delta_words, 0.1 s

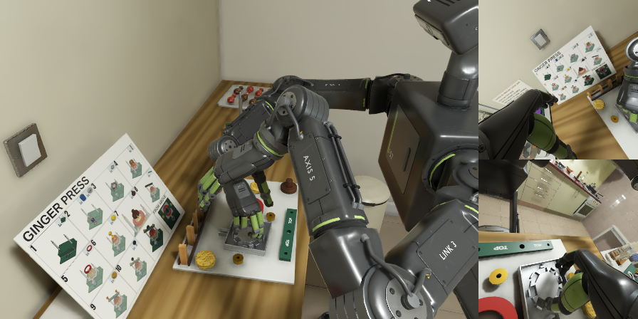R 18 679 726, -1 100 0, 50 0 -86, 55, tips 15 10 125, 23 86 126, 6 73 122, -10 40 66, -21 39 60. L -8 429 533, 0 100 0, 99 0 -10, 96, tips 15 12 123, 21 -106 124, 4 -106 125, -13 -107 122, -28 -104 102. Base. Camera 736, -1 54 84, 100 1 0

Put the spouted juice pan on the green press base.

R right 0 open 13t500479498i494519498m500472459r500500500l500500500 L right 0 tipaway 0 B500500500
